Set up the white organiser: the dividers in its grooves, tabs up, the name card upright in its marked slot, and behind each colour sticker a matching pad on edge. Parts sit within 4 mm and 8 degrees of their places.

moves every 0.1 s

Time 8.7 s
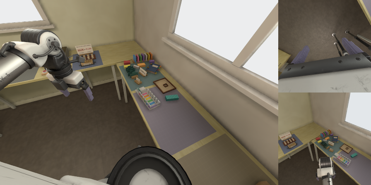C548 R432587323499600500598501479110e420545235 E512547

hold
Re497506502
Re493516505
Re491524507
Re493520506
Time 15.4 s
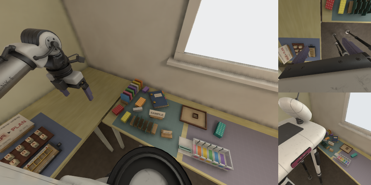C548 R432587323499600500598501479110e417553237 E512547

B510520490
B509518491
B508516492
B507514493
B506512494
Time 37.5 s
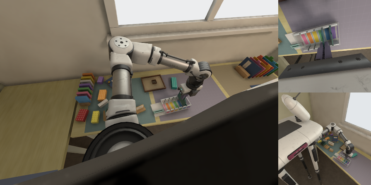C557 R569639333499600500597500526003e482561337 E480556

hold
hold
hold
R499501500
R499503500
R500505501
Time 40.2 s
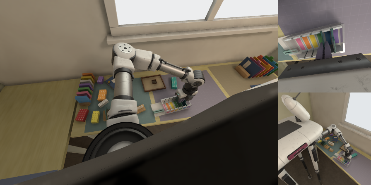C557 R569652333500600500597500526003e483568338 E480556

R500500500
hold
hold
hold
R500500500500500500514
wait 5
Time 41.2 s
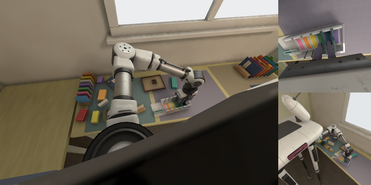C557 R569652333500600500597500526017e483567338 E480556

R500498500
R500491500
R499481500
R496472499
R487470498e484481495
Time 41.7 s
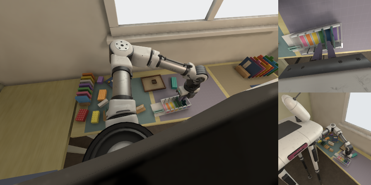C557 R567643332500600500597500526017e481564337 E480556

R470475495e468480491
R455483493e454485487
R446489491e446488482
R444494491499501500500e445491478
R444497490e445492473
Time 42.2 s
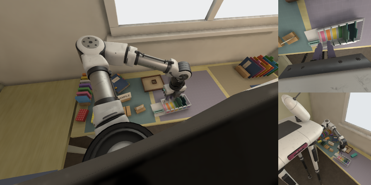C557 R542636328500600500597500525017e458557329 E480556

R444499490500501500500e447494469
R443500490e448495464
R444499491500501500500e447495458
R444499491e451495453
R444499490e454496448
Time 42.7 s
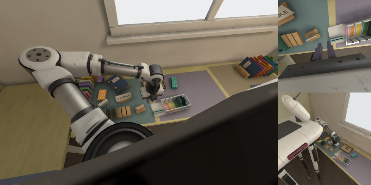C557 R512636323500600501597500523017e429554309 E480556

R444500490500501500500e458497443
R444500491e463497439
R444500491500501501500e467497436
R444500491e474498435
R444502491500501500500e480498433
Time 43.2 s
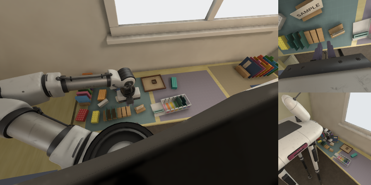C557 R482635318500600501598500522017e410552276 E480556

R446505491
R450510492
R460514494
R475515496
R489513498
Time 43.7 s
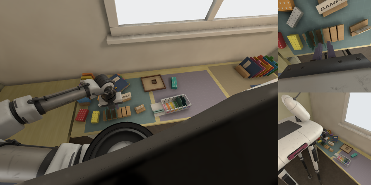C557 R462641315500600500598500521017e405555251 E480556

R497508499
R499504500
hold
hold
R500506500
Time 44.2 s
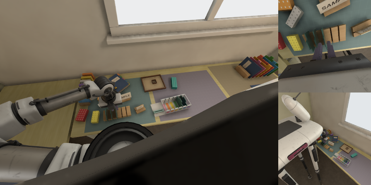C557 R461643314500600500598500521017e405556250 E480556

R500512500
R500517499e500507507
R501518500
R501515500
R500510500
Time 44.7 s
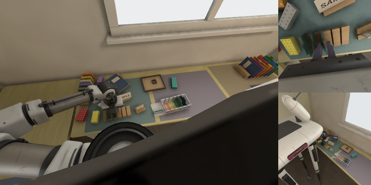C557 R462651314500600500598500521017e404560253 E480556

hold
hold
hold
R500500500500500500495
hold
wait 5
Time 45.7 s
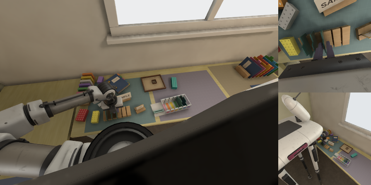C557 R461652314500600500598500521012e404561253 E480556

R500500500500500500497
hold
R500500500500500500497
hold
hold
hold
